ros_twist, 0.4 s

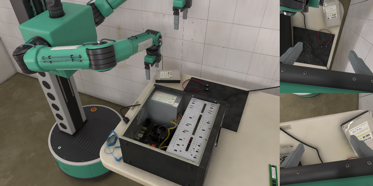R 498 143 125, -3 0 -100, -2 100 0, 110. L 611 247 386, 0 0 -100, 0 100 0, 110. Camera 975 -825 915, -38 65 -66, 89 46 -7

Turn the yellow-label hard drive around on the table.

right_twist: {linear: {x: 0.009, y: 0.206, z: 0.006}, angular: {x: -0.01, y: -0.06, z: 0.66}}
right_gripper: {position: 0.110}
left_twist: {linear: {x: 0.000, y: 0.000, z: 0.000}, angular: {x: 0.00, y: 0.00, z: 0.00}}
left_gripper: {position: 0.110}
